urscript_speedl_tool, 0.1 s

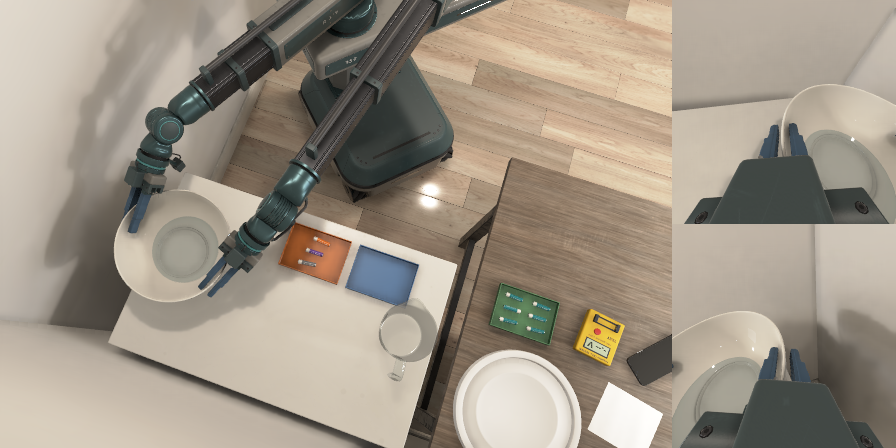R -459 1084 281, -41 46 -78, -76 30 58, 17. L -276 1086 141, -66 48 -58, -74 -28 61, 14. Camera 1203, 0 97 25, 100 0 0

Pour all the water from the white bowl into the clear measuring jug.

speedl(in_tool([0.093, -0.033, -0.050, 0.00, 0.00, 0.00]), a=5) # right
rq_move(255) # right
speedl(in_tool([0.108, 0.034, -0.054, -0.13, 0.15, 0.12]), a=5) # left
rq_move(255) # left
